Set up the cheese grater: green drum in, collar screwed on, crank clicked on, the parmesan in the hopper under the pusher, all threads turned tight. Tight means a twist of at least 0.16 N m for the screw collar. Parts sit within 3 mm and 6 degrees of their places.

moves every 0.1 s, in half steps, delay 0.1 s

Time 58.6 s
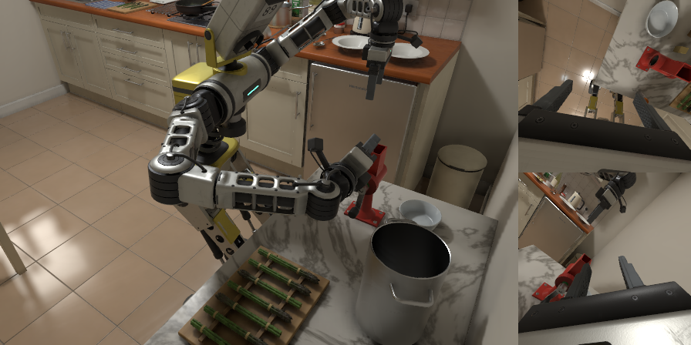C535 R560609433557499582542414470050e458607402 L582611507500600500456500410110e566569576

R527506497476500490500
R523516497469498489500
R520518498468498488500
R517520499466496487500
R515522498466496487500
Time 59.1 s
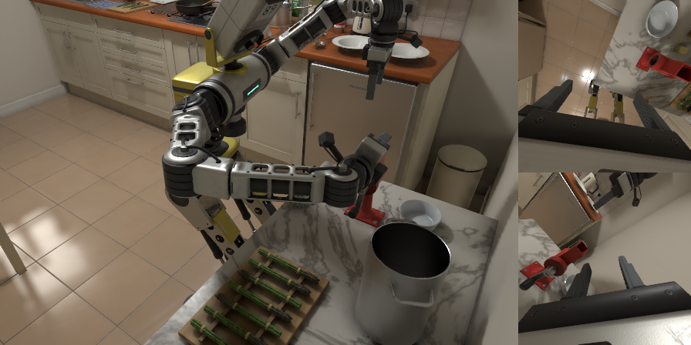C535 R567611432556516581532405497050e466604403 L582611507500600500456500410110e566569576

R515522498468494488500
R515524498468492488500
R514524497468492488500
R514524497468492488500
R513524498467490489500
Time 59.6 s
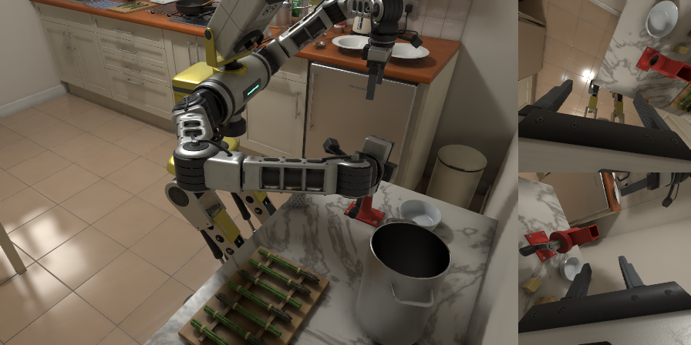C535 R571618431554535577520406528050e471601404 L582611507500600500456500410110e566569576

R511524497467488489500
R511522497467488489500
R511524497468486491500
R511524497468486491500
R509526496468484491500
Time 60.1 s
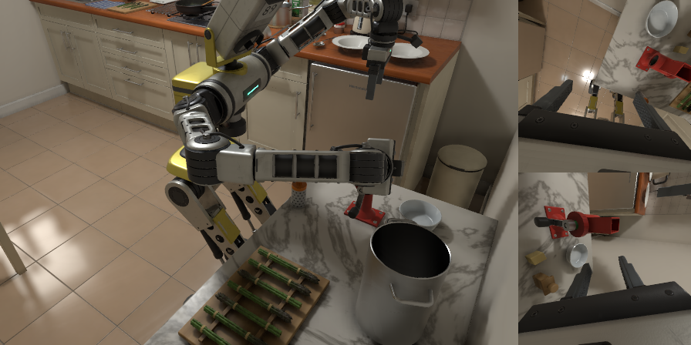C535 R574624431549551571507417555050e476599405 L582611507500600500456500410110e566569576

R507526497468484491500e518486509
R508526495470482492500e517486510
R508524495470482492500
R507526497471482494500
R507526497471480494500
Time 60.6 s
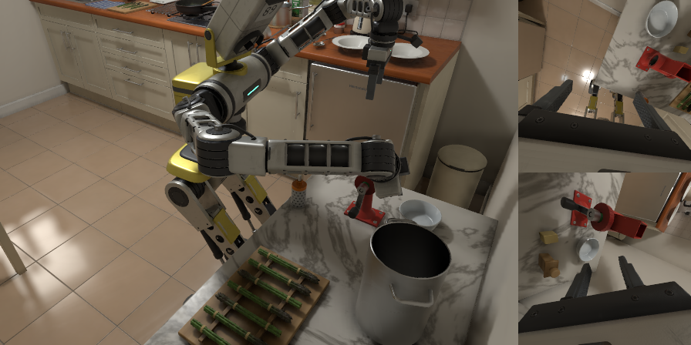C535 R576631430543566561491436576050e481597407 L582611507500600500456500410110e566569576

R507524497471478494500
R505526496473478495500
R505526496473478495500
R505526496473478495500
R502524497473476498500
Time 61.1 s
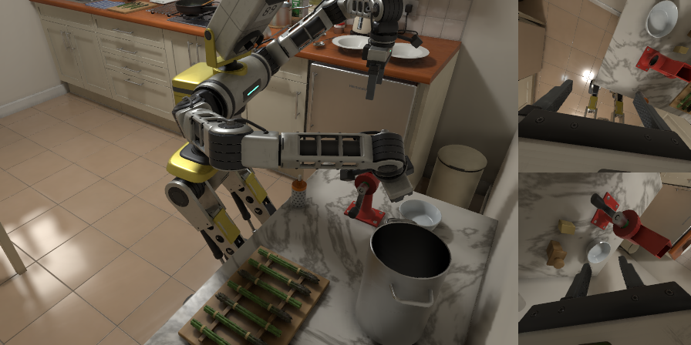C535 R578638429535579550471459586050e486595410 L582611507500600500456500410110e566569576

R502524497473476498500
R502526497475474499500
R502526497475474499500
R502526497476474502500
R500526496476474502500
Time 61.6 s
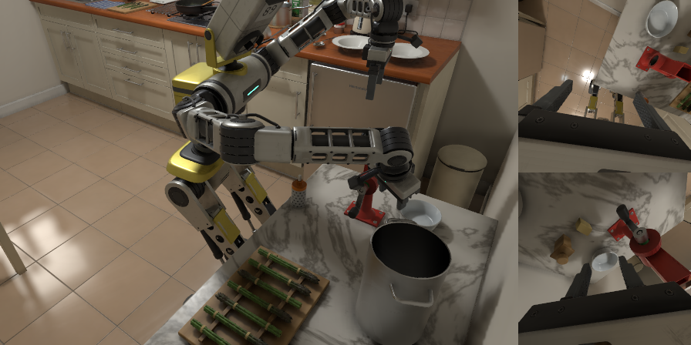C535 R578645427524591535448482583050e493594413 L582611507500600500456500410110e566569576

R500526496476472502500
R500524496477472503500
R500524496479472504500
R499526495478472506500
R499524495478472506500
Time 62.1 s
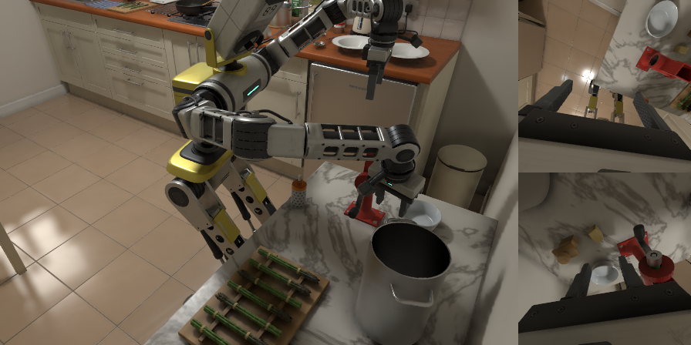C535 R578651426515596522430495571050e497594416 L582611507500600500456500410110e566569576

R498522496480472507500e520494517
R498524496482472508500e521492519
R499522495482472508500e520500517
R499514497488482505500e514506508
Re503500502
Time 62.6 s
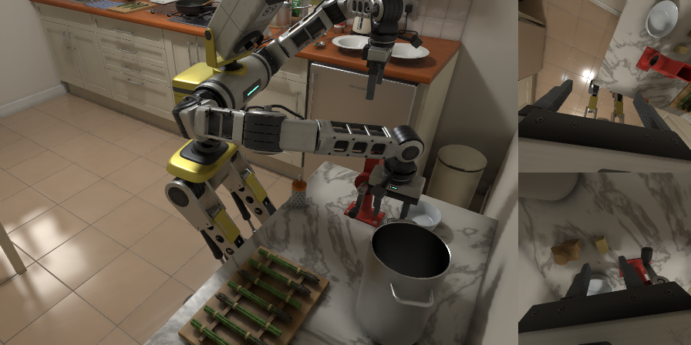C535 R578657425505600507414501551050e503593421 L582611507500600500457500410110e566569576

hold
hold
R499506497492488505500
R498512496488478509500
R498510499491482507500
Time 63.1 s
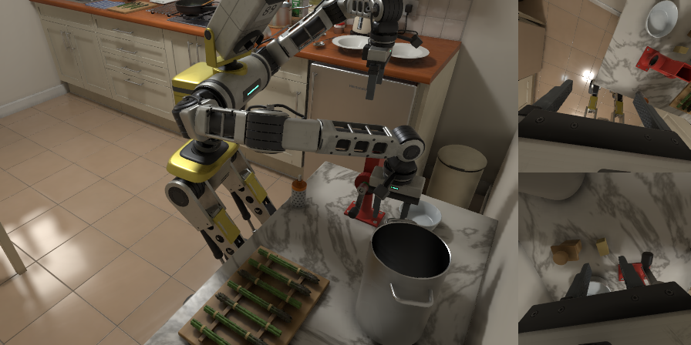C535 R577659425501600502410500543050e505594422 L582611507500600500456500410110e566569576

hold
hold
hold
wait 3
R501512498498502499500
R504526498498504499500
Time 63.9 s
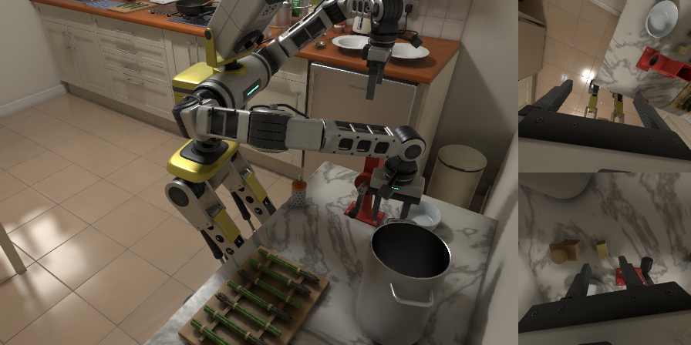C535 R577659425500600500408500540050e506594423 L582611507500600500456500410110e566569576

R504546498499504502500
R505560496500504500500
R502560497
R501550498500502500500
R500534500
